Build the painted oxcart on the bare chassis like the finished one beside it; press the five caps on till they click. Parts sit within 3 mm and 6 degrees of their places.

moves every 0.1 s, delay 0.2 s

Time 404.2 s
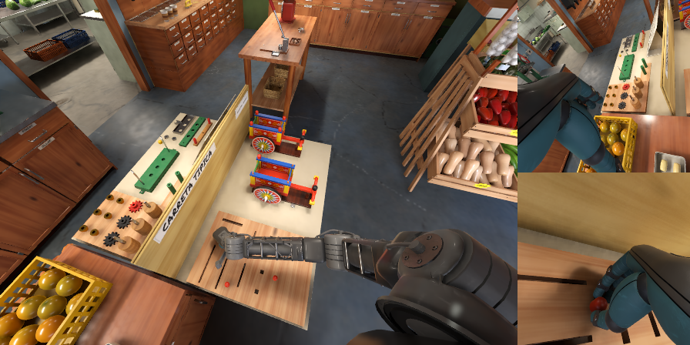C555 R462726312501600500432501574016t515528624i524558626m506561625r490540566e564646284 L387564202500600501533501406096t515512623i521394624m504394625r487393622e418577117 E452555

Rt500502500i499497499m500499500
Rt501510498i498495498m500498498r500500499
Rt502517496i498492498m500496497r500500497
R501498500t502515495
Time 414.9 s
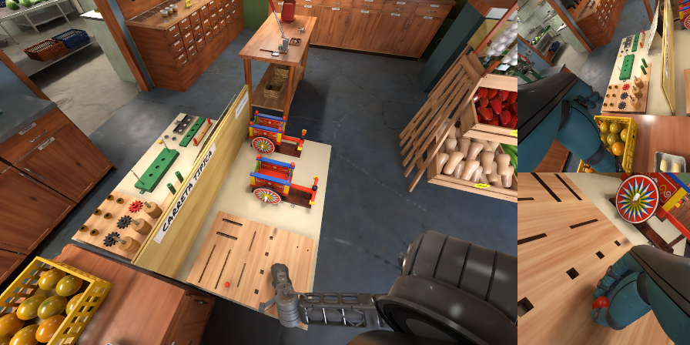C555 R520726277499600500496500600013t515531625i524558626m506561625r490540566e605640249 L387564202500600501533501406096t515512623i521394624m504394625r487393622e418577117 E452555

R499487503t502519494i498494497m499495497r500500497
R498476509500501500500i498493497m499493497
R494474526500502500500i498491497m499492497r500500497e501500511
R490477542500503500500r500500497e495505519
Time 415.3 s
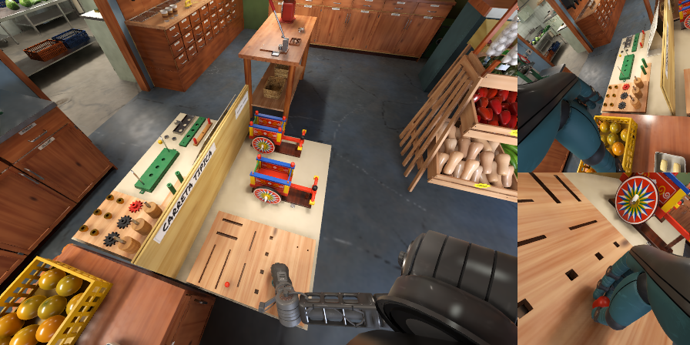C555 R520722278499600500496500600011t516533624i523557625m506561625r490540563e607639250 L387564202500600501533501406096t515512623i521394624m504394625r487393622e418577117 E452555

R488477552500504500500t501515495e490507521
R488478552500505500500r500500497e486507521
R487478553500505499500
R487478554500505499500r500501497
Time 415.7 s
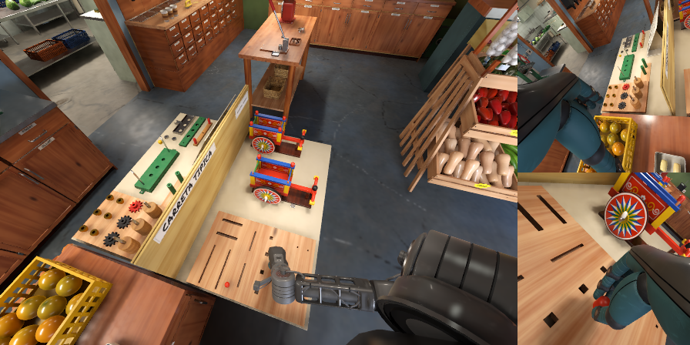C555 R516713294499600500500500600010t516533624i523557625m506561625r490540560e604641256 L387564202500600501533501406096t515512623i521394624m504394625r487393622e418576117 E452555

R487478554500505500500
R488478553501505500500
R488478553501505500500r500501499e477504528
R487478553500506500500e475503530
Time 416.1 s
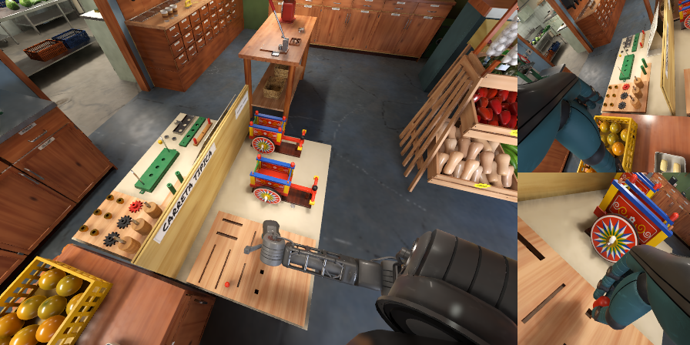C555 R511703317500600499508501600010t515533624i523557625m506561625r490541557e596644265 L387564202500600501533501406096t515512623i521394624m504394625r487393622e418577117 E452555

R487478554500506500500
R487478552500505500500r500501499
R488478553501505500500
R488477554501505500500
